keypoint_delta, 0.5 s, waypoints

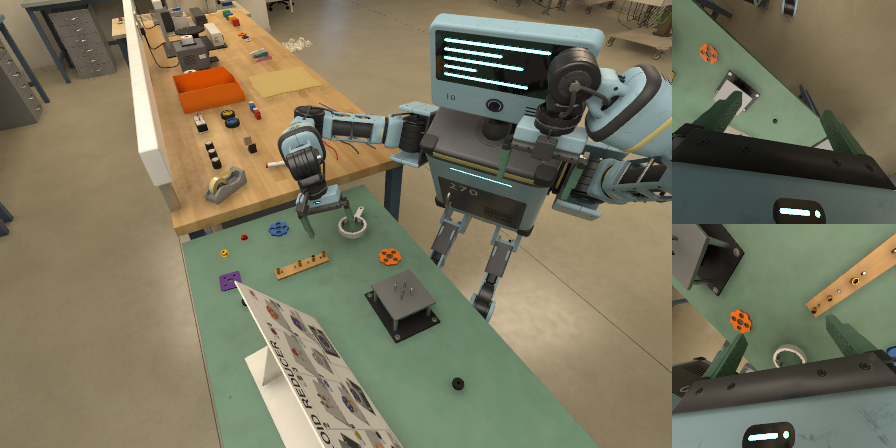R -46 688 728, 27 95 -13, -96 28 6, 110. L 366 445 584, 1 100 0, 82 -1 -57, 110. Base. Camera 809, -3 68 74, 100 5 0

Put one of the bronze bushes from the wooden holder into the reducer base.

R501485483432549497435475566 L500500500 B500500500
